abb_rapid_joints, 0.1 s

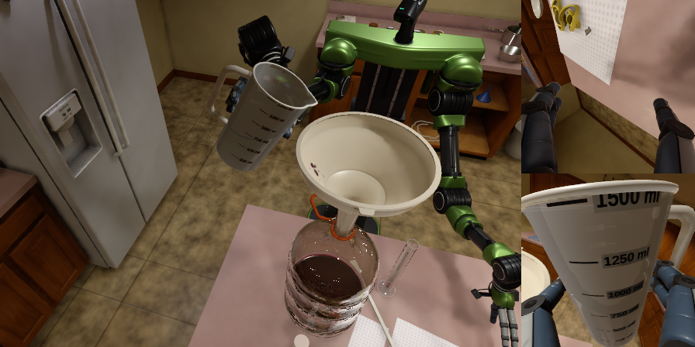R joints 16 100 55 51 -95 50, 829 -300 1721, 100 4 -7, 7 -89 46, 97, tips 0 -58 145, 12 58 147, -12 56 147. L joints 18 41 72 -13 -109 -19, 750 461 1008, 63 22 -74, -77 10 -63, 126, tips 0 75 145, 12 -74 147, -12 -74 147. Torso joints 638. Camera 1332 -153 2114, -66 -19 -72, -29 96 0
T_ROB_R: MoveAbsJ [16.0,99.7,55.0,51.2,-95.0,50.2], vmax, fine, tool0;
T_ROB_R: g_MoveTo 97.5;
T_ROB_R: Set_thumb [0.0,-57.6,145.4];
T_ROB_R: Set_index [11.5,57.7,146.7];
T_ROB_R: Set_middle [-11.5,56.3,146.7];
T_ROB_L: MoveAbsJ [17.8,41.3,71.6,-13.4,-108.6,-18.9], vmax, fine, tool0;
T_ROB_L: g_MoveTo 126.1;
T_ROB_L: Set_thumb [0.0,75.2,145.4];
T_ROB_L: Set_index [11.5,-74.1,146.5];
T_ROB_L: Set_middle [-11.5,-74.1,146.5];
Set_torso [637.7];

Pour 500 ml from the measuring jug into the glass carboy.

T_ROB_R: MoveAbsJ [14.2,102.0,50.4,49.7,-98.5,37.7], vmax, fine, tool0;
T_ROB_R: g_MoveTo 82.9;
T_ROB_R: Set_thumb [0.0,-30.9,145.6];
T_ROB_R: Set_index [11.5,34.9,146.9];
T_ROB_R: Set_middle [-11.5,34.6,146.8];
T_ROB_L: MoveAbsJ [17.9,41.2,71.8,-13.4,-108.7,-19.0], vmax, fine, tool0;
